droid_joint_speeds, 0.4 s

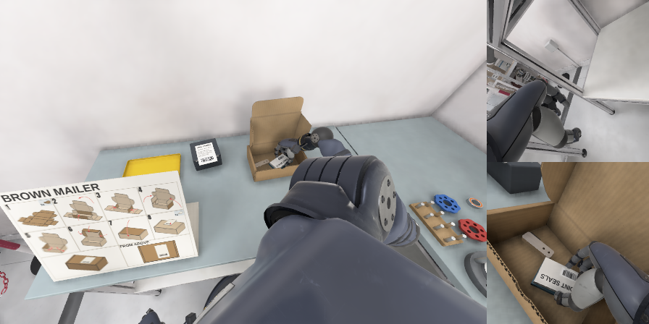R joints -39 31 51 109 65 -63 -13, 284 -551 879, 4 13 -99, 97 -25 1, 29, tips 15 16 124, 16 74 125, 7 45 63, -10 43 56, -22 42 51. L joints -22 20 -35 87 -58 -39 78, 307 194 606, 17 17 -97, -98 0 -17, 27, tips 15 -17 125, 15 -75 125, 6 -43 75, -10 -41 66, -22 -39 60. Torso joints 760. Base. Head -50 51. Camera 99 -59 1466, 41 -49 -77, -77 -64 0

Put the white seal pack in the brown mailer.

[0.00, 0.00, 0.00, 0.00, 0.00, 0.00, 0.00, 0.68, -0.004, -0.061, 0.010, -0.004, 0.061, 0.015, 0.000, 0.000, 0.000, 0.000, 0.000, 0.000, 0.000, 0.000, 0.000, 0.00, 0.00, 0.00, 0.00, 0.00, 0.00, 0.00, 0.72, 0.000, 0.000, 0.000, 0.000, 0.000, 0.000, 0.000, 0.000, 0.000, 0.000, 0.000, 0.000, 0.000, 0.000, 0.000, 0.000, 0.000, 0.000, 0.000, 0.00, 0.00]
